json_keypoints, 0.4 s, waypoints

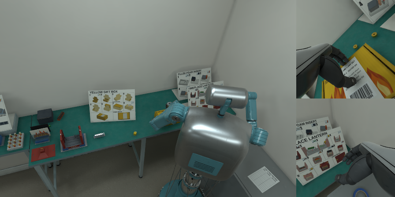R 571 -122 344, 1 60 -80, 95 -26 -18, 43, tips 15 18 125, 21 76 125, 4 76 126. L 467 359 99, 3 3 -100, -77 -63 -4, 49, tips 14 -15 124, 22 -78 125, 4 -79 125. Base. Camera -884 165 1472, 70 22 -68, 35 -94 6
{"right": {"points": [569.0, -193.2, 440.7, 540.6, -113.4, 350.0, 600.8, -130.1, 338.7], "thumb": [15.5, 17.7, 124.7], "index": [21.2, 76.1, 125.3], "middle": [4.0, 76.3, 125.7]}, "left": {"points": [463.2, 355.8, 219.2, 440.3, 337.3, 97.9, 493.2, 380.9, 100.6], "thumb": [14.3, -14.8, 124.1], "index": [21.5, -78.2, 125.3], "middle": [4.3, -78.6, 125.4]}, "base": [0.0, 0.0, 0.000]}

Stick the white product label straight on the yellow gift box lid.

{"right": {"points": [569.7, -192.8, 440.6, 541.2, -113.1, 349.8, 601.4, -129.7, 338.5], "thumb": [15.6, 17.6, 124.7], "index": [21.2, 75.8, 125.3], "middle": [4.0, 75.7, 125.7]}, "left": {"points": [463.1, 355.9, 218.3, 439.5, 337.6, 97.2, 491.6, 380.5, 99.4], "thumb": [16.5, -16.3, 124.5], "index": [21.5, -78.1, 125.3], "middle": [4.3, -79.0, 125.3]}}
